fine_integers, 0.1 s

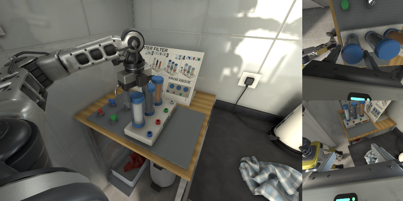R 387 -192 1177, 5 80 -59, 100 0 7, 110. L 380 361 1032, 0 0 -100, 99 -13 0, 68. Base. Head 41 35. Camera 107 57 1316, 62 53 -58, 65 -76 0
38685,-19168,117735,-16517,-17103,-9087,11000,38014,36144,103231,23638,20670,-8,6833,0,0,0,7074,6168

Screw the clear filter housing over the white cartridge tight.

38679,-19181,117724,-16521,-17105,-9092,11000,38005,36133,103166,18055,25688,-8,6833,-1,-2,3,7074,6168
